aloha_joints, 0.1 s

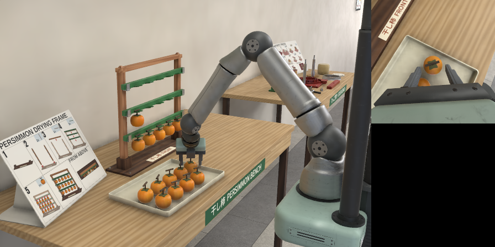R joints 10 37 15 112 -69 38 120, 570 -79 58, 25 -44 -87, -87 -50 1, 62. Torso joints 502. Base. Camera -226 1328 714, 48 -83 -29, -86 -50 0
[0.172, 0.645, 0.260, 1.958, -1.207, 0.662, 2.093, 0.57, 0.502, 0.000, 0.000, 0.000]

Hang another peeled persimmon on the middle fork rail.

[0.167, 0.697, 0.224, 1.940, -1.259, 0.617, 2.137, 0.57, 0.502, 0.000, 0.000, 0.000]
